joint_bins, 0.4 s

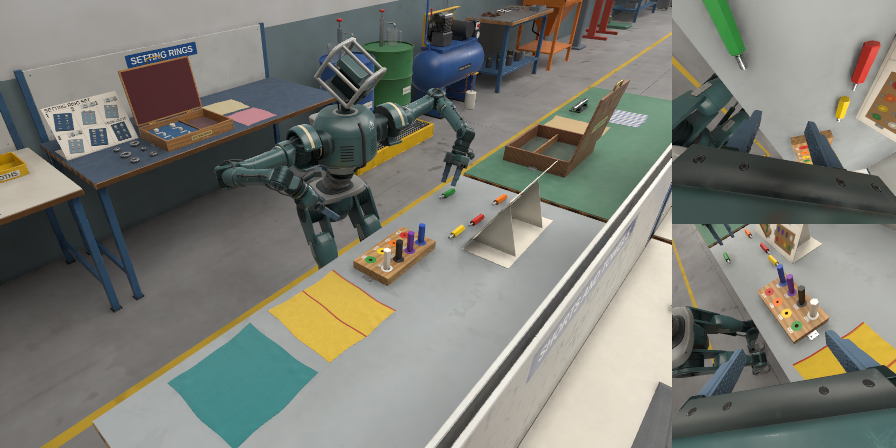R joints 75 86 -59 104 133 -83 -58, 393 -321 1099, 11 70 -71, 98 -17 -2, 110. L joints 67 106 -78 127 114 -64 90, 295 350 946, 11 -45 -88, 96 -18 21, 61. Torso joints 387. Base. Camera 1521 -1003 1889, -71 45 -54, 55 84 -3

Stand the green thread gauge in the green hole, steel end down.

128 128 128 128 128 128 128 255 131 150 94 107 158 125 103 141 129 128 128 128
